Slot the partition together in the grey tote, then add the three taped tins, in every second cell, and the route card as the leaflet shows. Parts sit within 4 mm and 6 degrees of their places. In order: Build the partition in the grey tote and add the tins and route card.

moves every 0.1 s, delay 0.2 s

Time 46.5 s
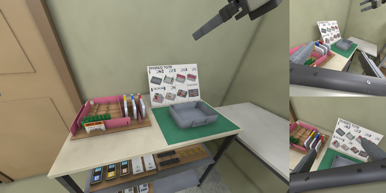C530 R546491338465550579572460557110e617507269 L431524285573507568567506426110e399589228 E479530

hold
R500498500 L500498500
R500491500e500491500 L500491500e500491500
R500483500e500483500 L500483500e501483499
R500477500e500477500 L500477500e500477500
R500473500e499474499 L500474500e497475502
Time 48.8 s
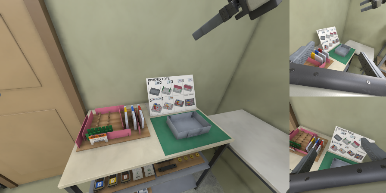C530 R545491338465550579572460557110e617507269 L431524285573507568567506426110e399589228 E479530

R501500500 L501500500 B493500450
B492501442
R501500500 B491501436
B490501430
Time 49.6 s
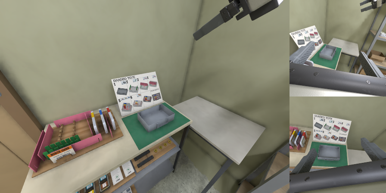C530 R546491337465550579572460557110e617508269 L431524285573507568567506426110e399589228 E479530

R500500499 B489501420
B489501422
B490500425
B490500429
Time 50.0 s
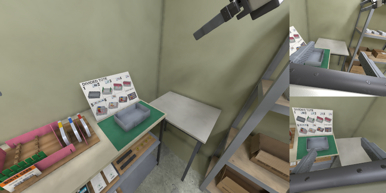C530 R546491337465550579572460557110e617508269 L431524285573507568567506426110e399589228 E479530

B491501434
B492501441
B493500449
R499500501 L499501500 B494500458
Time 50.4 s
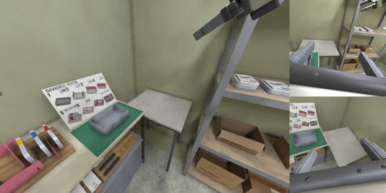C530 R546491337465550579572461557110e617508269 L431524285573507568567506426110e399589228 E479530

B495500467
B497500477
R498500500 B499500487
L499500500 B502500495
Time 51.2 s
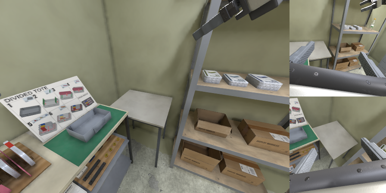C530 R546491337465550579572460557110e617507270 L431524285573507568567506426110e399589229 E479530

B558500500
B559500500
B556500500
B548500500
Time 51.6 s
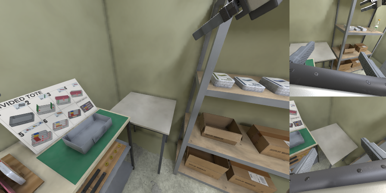C530 R546491338465550579572460557110e617507269 L431524285573507568567506426110e399589228 E479530

B537500500
B523500500
hold
hold
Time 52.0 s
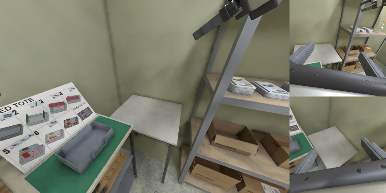C530 R546491338465550579572461557110e617507268 L431524285573507568567505426110e399589227 E479530

B500500500
E509502
E531506
E563513
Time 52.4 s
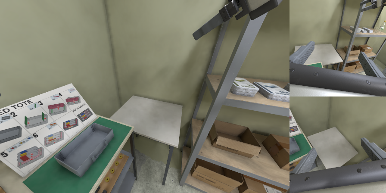C530 R546491337465550579572460557110e617507270 L431524285573507568567506426110e399589228 E479530

E597520
E624525
E640529
E643529
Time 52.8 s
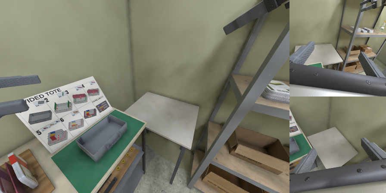C532 R568490326483550585583460540110e623506244 L445523299586507550550506414110e401588250 E491533

E634528
E612523
E580516
hold
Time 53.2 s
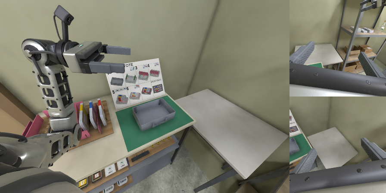C540 R612488271534550580591460486110e611503172 L495520319600507493492506400110e431585303 E526540

hold
hold
hold
hold
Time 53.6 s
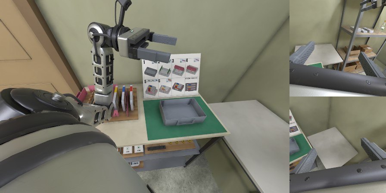C543 R619486240554550568584460462110e591502145 L519519318594507466466506406110e454584319 E541543

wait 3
L501501500499500501500
L503503500497500504500
L505506500495500508500
L506509500493499511500
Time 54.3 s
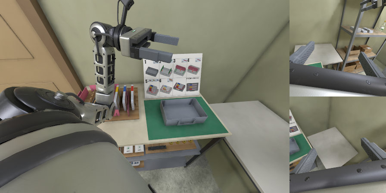C543 R619486239554550568584460462110e591502144 L520519317594508466465504406110e454584320 E542543

L507513501491497514500
L508516502489496517500e483486510
L508520504487495520500e479482511
L507525506486492523500e478479511
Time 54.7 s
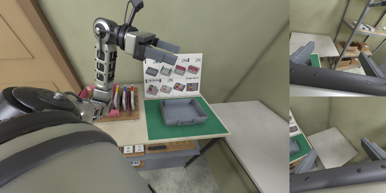C543 R619486239554550568584460462110e591502144 L523524318592521466469487406110e451581322 E542543

L505529508484489526500e477477511
L501533511483485528500e476473511
L497537515482481529500e474472509
L492540518481476530500e472470506
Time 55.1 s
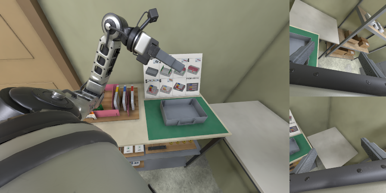C543 R619486239554550567584460462110e591502144 L526535320584545471491458410110e442572327 E542543

L485542522482471530500e471467504
L477543526483467530500e470465501
L469544529483464530500e470465498
L460542530485460529500e471463495
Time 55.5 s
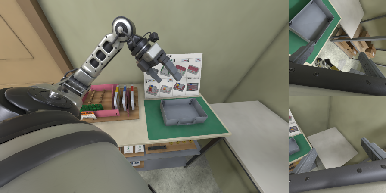C543 R619486239554550568584460462110e591502144 L521553329566573483546443431110e430559330 E542543

L452540531487456527500e471463491
L444536531490454525500e472464487
L437532529492453524500e474465485
L432527525495452523500
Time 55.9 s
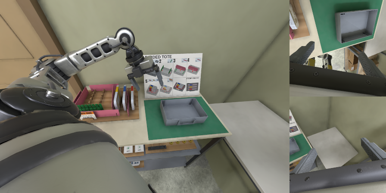C543 R619486239554550568584460462110e591502144 L503571342537593497592463488110e417543328 E542543

L429521521497452521500e478468481
L426517516499453519500e480471479
L427512511501456517500e482474477
L430508506503458515500e485476477
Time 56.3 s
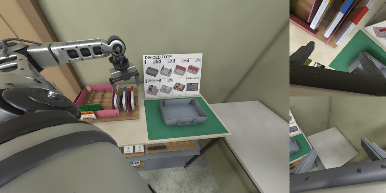C543 R619486239554550568584460462110e591502144 L473582352504600504583495556110e407528320 E542543

L434505501503461514500e487479478
L439502498504465513500e489483479
L446501495504470511500e491484480
L454500493504474509500e493488483
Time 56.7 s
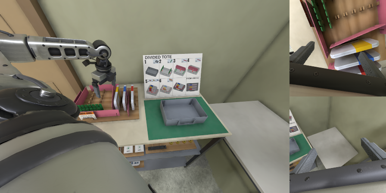C543 R619486239554550568584460462110e591502144 L443585354480598502535505593110e400518310 E542543

L462498493504478508500e494490485
L471499494503484506500e496493489
L480499495502489504500
L490499497501494503500
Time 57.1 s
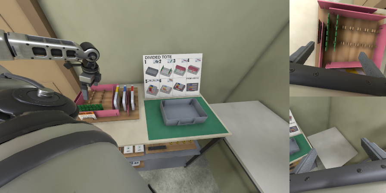C543 R619486239554550568584460462110e591502144 L424585351467594498499501600110e397512302 E542543

L496500499
hold
hold
L501501500500500500460
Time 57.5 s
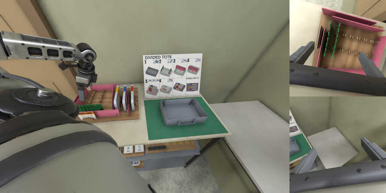C543 R619487239554550567584460462110e591502144 L420585350464593497491500600110e396510300 E542543

L501509499500500500460
L500519499500500500460
L499531499500500500460
L500538499500500499460
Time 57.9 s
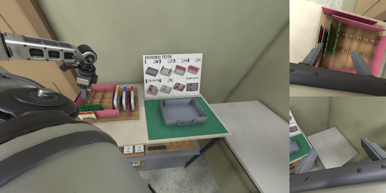C543 R619486239554550568584460462110e591502144 L420588350464593497491500600062e396511301 E542543

L500537499499500499488
L500532499
L500527499
L500521500
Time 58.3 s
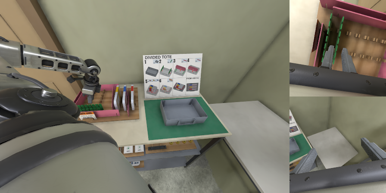C543 R619486239554550568584460462110e591502144 L420603350465593496491501600020e398514305 E542543

L500517500
L500514500
L500508499
L500502500
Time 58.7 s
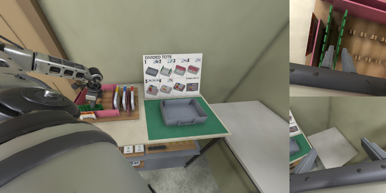C543 R619486239554550568584460462110e591502144 L420612350465593496491501600020e399518309 E542543

L500500500
L500500500500500500480
hold
hold
hold
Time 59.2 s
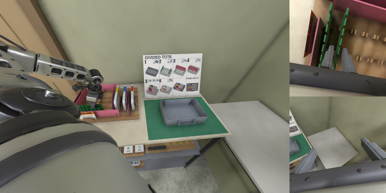C543 R619486239554550568584460462110e591502144 L420613350465594496491501600012e400519310 E542543

hold
hold
L500491500
L500481500
L500471500
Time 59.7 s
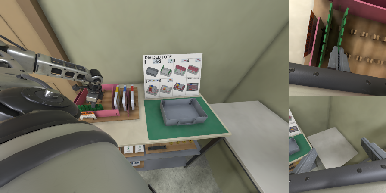C543 R619486239554550568584460462110e591502144 L420613350465594496491501600002e400519310 E542543

L501465500e493490485
L503465500500501500500
L506469500500502500500
L515474499500504501500
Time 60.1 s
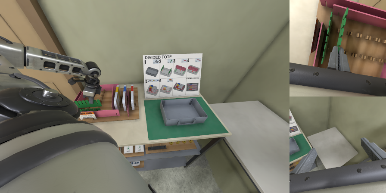C543 R619486239554550567584460462110e591502144 L420602350465594496491501600002e398514305 E542543

L524478499500507500500
L536481499500510500500
L545483498500512500500
L550486498500514500500
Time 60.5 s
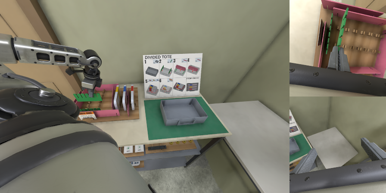C543 R619486239554550567584460462110e591502144 L426590349464593499497500600002e397513303 E542543

L552489497500515500500
L553492497500515500500
L552494498500515500500
L546496498500513500500
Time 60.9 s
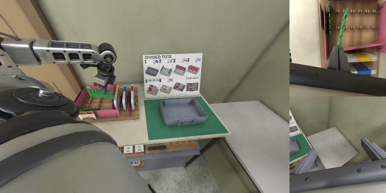C543 R619486239554550567584460462110e591502144 L447583348465593506517500598002e402522314 E542543

L540497498500511500500e532526525
L538499498499511499500e532512522
L544499498500512499500e536503523
L550498497500514500500e542500524
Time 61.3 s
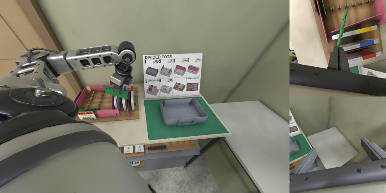C543 R619486239554550567584460462110e591502144 L467581347467593513536500593002e415537327 E542543

L554499497500515500500e547500522
L555501497500516500500e549496519
L555501497500516499500e548491515
L555501497500516499500e548486511
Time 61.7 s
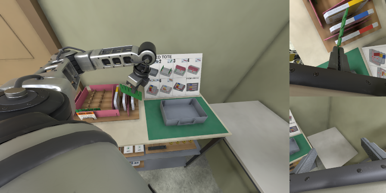C543 R619487239554550567584460462110e591502144 L488581346470593519554501584002e433539337 E542543

L555502496500515499500e547480508
Re499501500 L555503496500515499500e547476504
L554503497500515499500e546482500
L554503497500516499500e547490496
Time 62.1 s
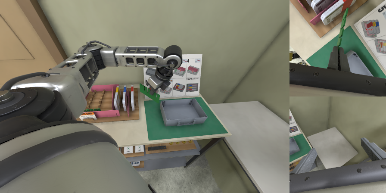C543 R619487239555550567583460462110e591503144 L512582345475594525572501569002e455533342 E542543

L555505497500516499500
L555506496500515499500
L555506496500515499500
L555508496500516499500
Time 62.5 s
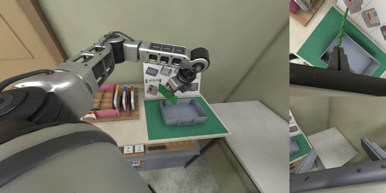C543 R619486239554550567584460462110e591502144 L536583344482594530586501551002e475527341 E542543

L555510496500516499500
L554512496500515499500
L551514496500514499500
L546515497500513499500
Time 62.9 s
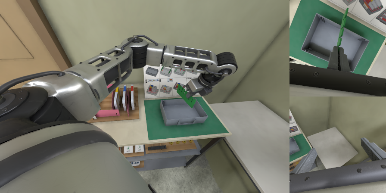C543 R619486239554550567584460462110e591502144 L559586342489594533595500530002e494529334 E542543

L532515498500510499500
L519514498500506499500
L508509499
hold
